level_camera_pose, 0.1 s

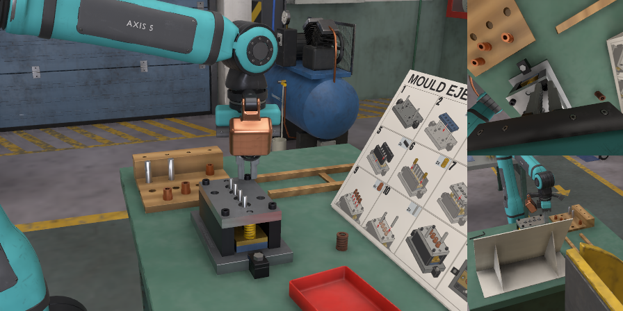R 23 333 845, 0 100 0, 100 0 3, 12. Camera 431, 0 34 94, 100 1 0
R506583461500600500600500503012

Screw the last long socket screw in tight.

R506583461500600500600500507027
